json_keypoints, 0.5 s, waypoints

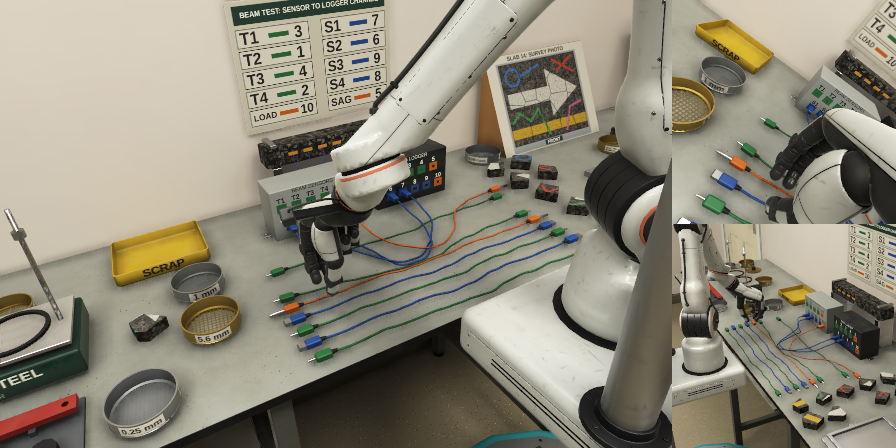R 374 320 69, 1 3 -100, 100 -3 1, 19, tips 21 46 177, 33 87 178, 9 86 178, -14 57 94, -30 55 85. Base. Camera -234 552 539, 80 -34 -49, -44 -90 -9
{"arm": {"points": [372.7, 316.2, 188.4, 354.1, 320.5, 68.4, 393.3, 319.3, 68.6], "thumb": [21.3, 46.1, 176.9], "index": [33.4, 86.7, 178.2], "middle": [8.9, 86.5, 178.1], "ring": [-13.9, 57.2, 93.8], "little": [-30.2, 55.2, 84.5]}, "base": [0.0, 0.0, 0.000]}

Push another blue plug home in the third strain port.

{"arm": {"points": [370.3, 317.4, 187.9, 351.3, 321.3, 67.8, 390.5, 320.9, 68.0], "thumb": [21.2, 46.5, 176.9], "index": [33.4, 86.6, 178.2], "middle": [8.9, 86.4, 178.1], "ring": [-14.0, 57.5, 93.8], "little": [-29.9, 55.1, 84.6]}, "base": [0.2, 0.1, 0.000]}
